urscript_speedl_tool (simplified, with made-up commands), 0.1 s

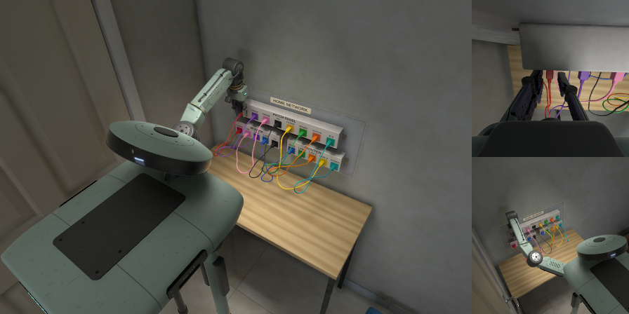R -25 800 1266, 9 99 13, 82 0 -57, 27. Base. Camera 1123, -4 65 76, 100 6 0

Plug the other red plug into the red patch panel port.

speedl(in_tool([-0.015, -0.003, -0.034, 0.00, 0.00, 0.00]), a=5)
rq_move(198)
set_base([0.000, 0.000, 0.00])
